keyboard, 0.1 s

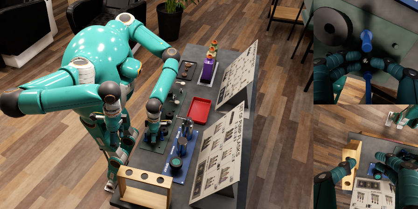R -147 774 629, 0 100 0, 5 0 100, 36, tips 0 -27 145, 12 26 147, -12 26 147. L -12 1055 863, -1 100 0, -1 0 -100, 15, tips 0 17 129, 12 -16 131, -12 -15 130. Base. Camera 1866, 0 69 73, 100 0 0

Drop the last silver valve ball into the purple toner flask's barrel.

R> x1 L> f2 s1
